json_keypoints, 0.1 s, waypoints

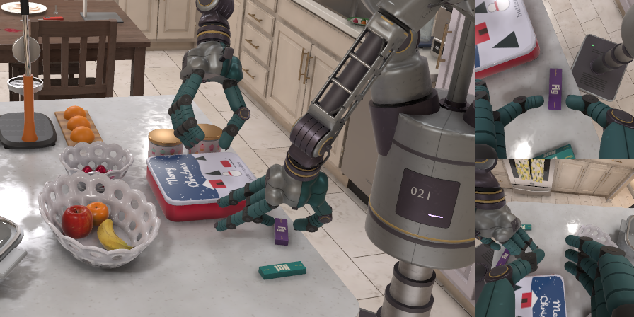R 508 -499 271, 57 30 -76, 63 -76 18, 49, tips 0 -40 232, 37 37 235, 0 37 235, -37 37 235. L 420 -312 40, -36 -21 -91, -40 92 -5, 47, tips 0 39 208, 37 -159 211, 0 -36 211, -37 -159 211. Camera 2016 159 994, -84 -32 -43, -40 91 10
{"right": {"points": [439.3, -535.3, 362.1, 486.4, -473.3, 264.5, 529.8, -525.2, 276.6], "thumb": [0.0, -39.5, 231.6], "index": [36.8, 37.5, 234.6], "middle": [0.0, 37.5, 234.6], "ring": [-36.8, 37.5, 234.6]}, "left": {"points": [463.5, -286.6, 149.2, 406.8, -281.3, 38.4, 433.5, -342.4, 42.0], "thumb": [0.0, 38.9, 208.0], "index": [36.8, -159.3, 211.0], "middle": [0.0, -36.2, 210.6], "ring": [-36.8, -159.3, 211.0]}}

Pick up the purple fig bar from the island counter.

{"right": {"points": [439.3, -535.7, 361.7, 486.1, -473.4, 264.0, 530.1, -525.9, 276.3], "thumb": [0.0, -40.1, 231.8], "index": [36.9, 38.2, 234.9], "middle": [0.0, 38.2, 234.9], "ring": [-36.9, 38.2, 234.9]}, "left": {"points": [464.2, -287.1, 143.8, 406.9, -282.3, 33.3, 433.9, -343.6, 37.0], "thumb": [0.0, 38.6, 208.4], "index": [36.9, -165.3, 205.1], "middle": [0.0, -36.2, 210.9], "ring": [-36.9, -165.3, 205.1]}}
